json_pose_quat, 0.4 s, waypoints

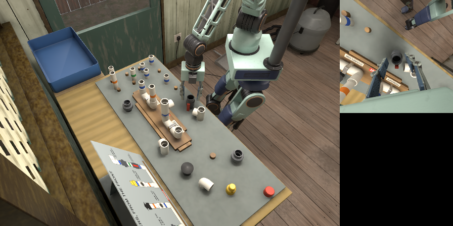R 296 251 92, 0 0 -100, -100 5 0, 58. Base. Camera 362 1001 926, 3 -61 -79, -100 -3 -1
{"arm": {"position": [0.296, 0.251, 0.092], "rotation": [0.001, -0.690, 0.724, 0.000], "gripper": 0.058}, "base": [0.000, 0.000, 0.000]}

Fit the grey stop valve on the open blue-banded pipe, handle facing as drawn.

{"arm": {"position": [0.296, 0.251, 0.088], "rotation": [0.002, -0.690, 0.724, 0.000], "gripper": 0.018}}
